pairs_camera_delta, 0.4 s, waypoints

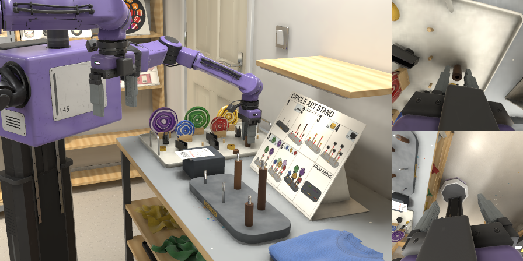R -188 -57 1197, 0 95 30, -60 24 -76, 94. L 201 31 1985, -1 95 30, 38 28 -88, 36. Base. Camera 665, 0 -95 -30

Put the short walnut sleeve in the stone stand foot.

R: position x=-1 y=+0 z=+0 | L: position x=+0 y=+2 z=+1 rotation rx=+0.0 ry=+0.2 rz=-0.5 grip=-8
